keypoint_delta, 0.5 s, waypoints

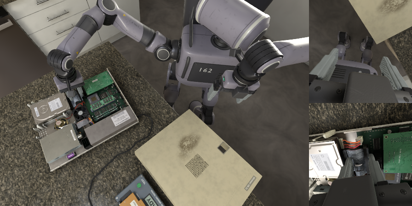R -339 633 332, -15 98 -11, 82 19 54, 34. L 264 493 257, 0 100 0, -100 0 9, 94. Camera 1598, 2 91 42, 100 -3 0

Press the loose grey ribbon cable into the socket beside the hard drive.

R497517499511503508498497500 L497501499501499500501499500
